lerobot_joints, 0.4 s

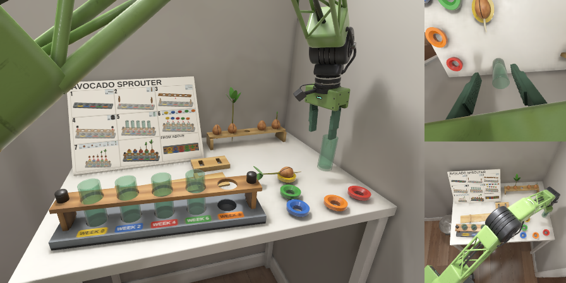R joints 8 52 71 -3 52 28, 1055 -149 132, 7 -5 -100, 57 82 0, 61. Torso joints 680. Base. Camera 310 -217 402, 79 47 -40, 51 -86 -1
{"j1.pos": 7.9, "j2.pos": 52.4, "j3.pos": 70.5, "j4.pos": -3.2, "j5.pos": 52.5, "j6.pos": 28.4, "grip.pos": 59, "t1.pos": 680.2, "forward.pos": 0.0, "left.pos": 0.0, "turn_left.pos": 0.0}

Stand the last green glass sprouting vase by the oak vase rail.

{"j1.pos": 8.7, "j2.pos": 55.7, "j3.pos": 63.0, "j4.pos": -3.2, "j5.pos": 56.1, "j6.pos": 27.7, "grip.pos": 59, "t1.pos": 680.2, "forward.pos": 0.0, "left.pos": 0.0, "turn_left.pos": 0.0}
